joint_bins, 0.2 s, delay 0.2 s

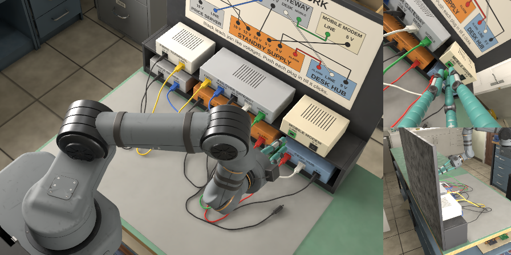R joints -23 82 71 114 97 86 -120, 633 -191 163, 94 0 -35, 35 0 94, 16. Torso joints 915. Base. Camera -143 -462 1257, 48 36 -80, 63 -77 4

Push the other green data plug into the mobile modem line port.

129 127 128 127 129 127 129 1 128 128 128 128
